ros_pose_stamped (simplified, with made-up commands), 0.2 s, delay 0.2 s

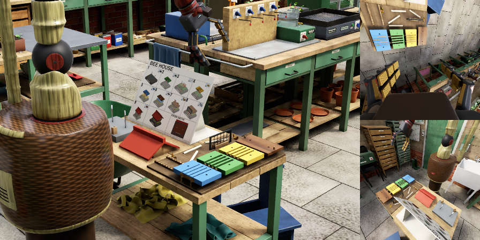R 546 -210 470, 48 -20 -85, 87 9 48, 120. Base. Camera -760 -1544 952, 60 71 -37, 76 -65 -1
pose: {position: {x: 0.5456, y: -0.2104, z: 0.4699}, orientation: {x: 0.665, y: 0.695, z: 0.099, w: 0.254}}
gripper: {position: 0.1199}
base: {forward: 0.0000, left: 0.0000, turn_left: 0.000}

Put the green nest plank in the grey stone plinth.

pose: {position: {x: 0.5457, y: -0.2106, z: 0.4594}, orientation: {x: 0.665, y: 0.695, z: 0.099, w: 0.254}}
base: {forward: 0.0000, left: 0.0001, turn_left: 0.000}
